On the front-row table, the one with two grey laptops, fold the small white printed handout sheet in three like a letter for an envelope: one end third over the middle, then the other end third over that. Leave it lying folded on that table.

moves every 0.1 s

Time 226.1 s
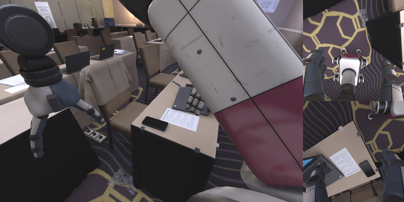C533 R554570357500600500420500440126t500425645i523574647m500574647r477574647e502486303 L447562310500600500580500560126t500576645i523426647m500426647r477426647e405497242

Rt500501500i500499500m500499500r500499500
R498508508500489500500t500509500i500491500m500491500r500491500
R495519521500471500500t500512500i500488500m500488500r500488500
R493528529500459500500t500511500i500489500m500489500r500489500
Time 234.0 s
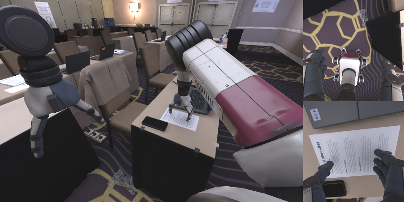C533 R543621399500600500590500456097t500442645i523556647m500556647r477556647e524515339 L447562310500600500580500560126t500576645i523426647m500426647r477426647e405497242

hold
hold
R500506501t500501500i500499500m500499500r500499500
R500510502t500502500
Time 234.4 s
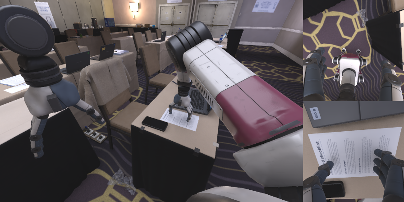C533 R543623399500600500590500456096t500442645i523556647m500556647r477556647e524515339 L447562310500600500580500560126t500576645i523426647m500426647r477426647e405497242

R500511502t500506501i500498500m500498500r500498500
R500508501t500501500i500500499m500500499r500500499
R500505499t500504500i500498500m500498500r500498500
R501504499t500499500i500499500m500499500r500499500
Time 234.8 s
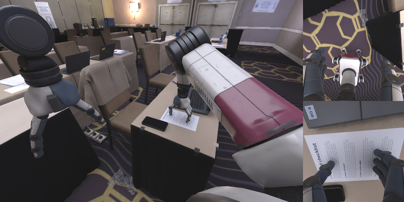C533 R543625400500600500590500456092t500446645i523555646m500555646r477555646e524518340 L447562310500600500580500560126t500576645i523426647m500426647r477426647e405497242

R509503494
R517503488500501500500
R523503485
R524503485t500500499m500502500
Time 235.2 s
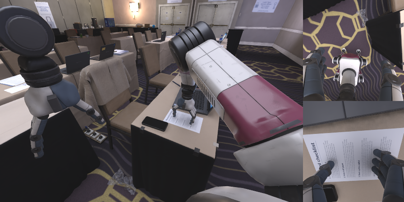C533 R550625396501600500590500455090t500444645i523554647m500552647r477552647e526515340 L447562310500600500580500560126t500576645i523426647m500426647r477426647e405497243

R524503485500501501500m500503500r500503500
R524504485e518490501
R524504485m500504500r500504500e519490501
R524504485500501500500r500505500e519491501
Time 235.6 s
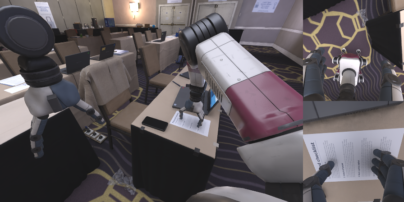C533 R559625390501600500589499455090t500445645i523554647m500552647r477551647e532511340 L447562310500600500580500560126t500576645i523426647m500426647r477426647e405497243

R524504486m500505500e517493501
R524503486500501501500r500506500e519492500
R524503485m500506500
R524503485501501501500r500506500
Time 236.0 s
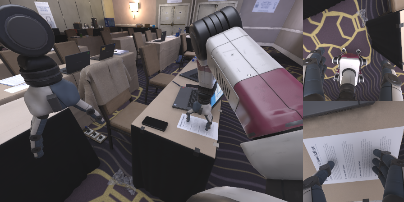C533 R568625384501600500589499454091t500445644i523554647m500553647r477554647e539508340 L447562310500600500580500560126t500576645i523426647m500426647r477426647e405497242

R524503485
R522503486500501501500m500505500
R515500491
R508495496
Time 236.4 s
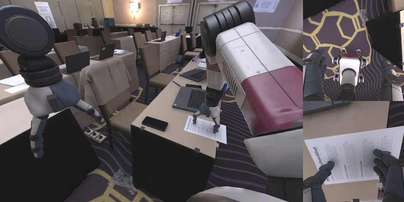C533 R575625380500600499588499453094t500445644i523554647m500556647r477557647e544505339 L447562310500600500580500560126t500576645i523426647m500426647r477426647e405497242

R507486496m500501500r500499500
R512480493i500501500m500498500r500497500
R520485489m500497500e505490495
R526494487t500498501e508495498
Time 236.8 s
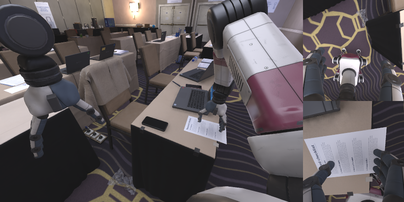C533 R582618376500600500588500453094t500445644i523554647m500556647r477555647e547501337 L447561310500600500580500560126t500576645i523426647m500426647r477426647e405497242

R528499486i500501500
R526499486
R517500490
hold
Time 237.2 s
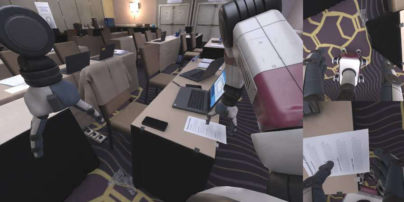C533 R591618372499600500588500453095t500443645i523555647m500555647r477555647e553499336 L447562310500600500580500560126t500576645i523426647m500426647r477426647e405497242

hold
hold
hold
R502502499501497501500t500502500i500499500
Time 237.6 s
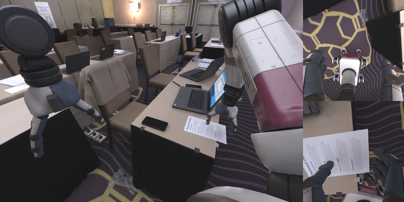C533 R591618372500600500588500453095t500443645i523555647m500555647r477555647e553500336 L447562310500600500580500560126t500576645i523426647m500426647r477426647e405497242

R503504499502494503500t500506500i500498500m500498500r500497500e513501500
R504505498502495505500t500505500i500495500m500495500r500495500e515500499
R505505498502498505500e515502500
R505505498503500505500t500502500i500495500m500495500r500495500
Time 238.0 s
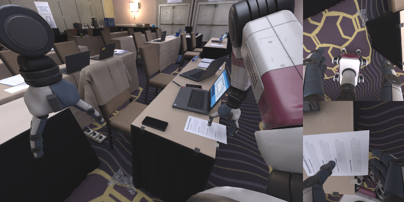C533 R592620371494600503591507458087t500447645i523551647m500552647r477551647e559500336 L447562310500600500580500560126t500576645i523426647m500426647r477426647e405497242

R505505497503501505500i500495500m500495500r500495500
R505506497502500506500t500502500i500495500m500495500r500495500
R505506498503500506500t500506500i500495500m500495500r500495500e521504498
R506507497504500508500t500504500i500495500m500495500r500495500e521505498
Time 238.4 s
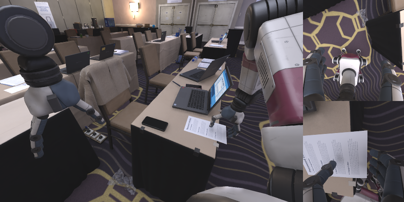C533 R594622370484598507589517458078t500450645i523545647m500546647r477545647e568500335 L447562310500600500580500560126t500576645i523426647m500426647r477426647e405497242

R505507497505500510500t500507500i500495500m500495500r500495500e526507497
R505509498506500513500t500503500m500496500r500496500e535509494
R504511498507500515500t500507500i500495500m500495500r500495500e540514493
R501511499507500515500t500503500e531515495
